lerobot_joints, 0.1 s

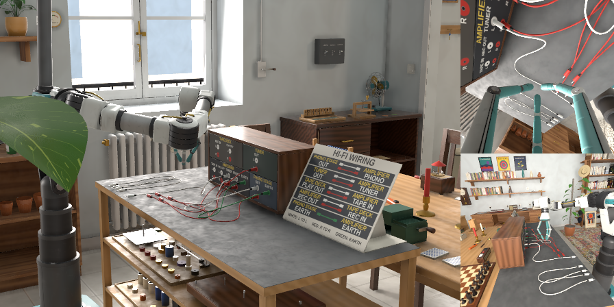R joints 74 54 -65 106 -90 85 55, 510 -126 149, 11 32 -94, -99 12 -7, 20, tips 0 -16 199, 14 8 199, -14 8 200. Torso joints 340. Base. Camera -820 -2287 700, 57 79 -20, 81 -59 0
{"j1.pos": 74.2, "j2.pos": 54.1, "j3.pos": -64.6, "j4.pos": 106.3, "j5.pos": -90.3, "j6.pos": 84.6, "j7.pos": 55.5, "grip.pos": 11, "thumb_x.pos": 0.0, "thumb_y.pos": -16.3, "thumb_z.pos": 199.4, "index_x.pos": 13.7, "index_y.pos": 8.3, "index_z.pos": 199.1, "middle_x.pos": -14.0, "middle_y.pos": 8.2, "middle_z.pos": 199.6, "t1.pos": 340.2, "forward.pos": 0.0, "left.pos": 0.0, "turn_left.pos": 0.0}

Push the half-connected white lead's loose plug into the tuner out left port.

{"j1.pos": 73.3, "j2.pos": 49.9, "j3.pos": -65.4, "j4.pos": 106.6, "j5.pos": -83.9, "j6.pos": 90.0, "j7.pos": 28.9, "grip.pos": 11, "thumb_x.pos": 0.0, "thumb_y.pos": -16.4, "thumb_z.pos": 199.3, "index_x.pos": 14.0, "index_y.pos": 8.4, "index_z.pos": 199.2, "middle_x.pos": -14.1, "middle_y.pos": 8.2, "middle_z.pos": 199.6, "t1.pos": 340.2, "forward.pos": 0.0, "left.pos": 0.0, "turn_left.pos": 0.0}
